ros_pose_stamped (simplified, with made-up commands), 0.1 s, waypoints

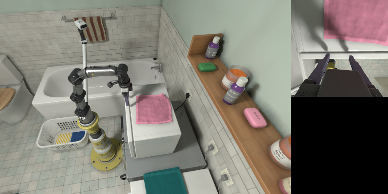R 370 -84 1227, 3 0 -100, 0 -100 0, 61. Camera 446 -668 1953, 4 64 -77, 100 -6 1
pose: {position: {x: 0.3702, y: -0.0836, z: 1.2266}, orientation: {x: 1.000, y: 0.000, z: 0.017, w: 0.001}}
gripper: {position: 0.0610}

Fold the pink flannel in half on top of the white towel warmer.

pose: {position: {x: 0.4024, y: -0.0745, z: 1.2394}, orientation: {x: 0.999, y: 0.000, z: 0.045, w: -0.001}}
gripper: {position: 0.0500}
